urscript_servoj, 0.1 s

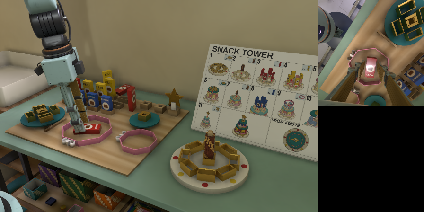R joints -18 23 141 -26 16 103, 500 106 50, 7 -10 -99, 87 50 1, 50. Torso joints 19. Camera -140 -580 551, 77 45 -45, 49 -87 -4
servoj([-0.3056, 0.4051, 2.4592, -0.4609, 0.2724, 1.8021])
rq_move(183)
set_torso([0.019])

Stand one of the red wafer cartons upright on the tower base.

servoj([-0.2770, 0.3812, 2.4397, -0.2845, 0.3115, 1.6004])
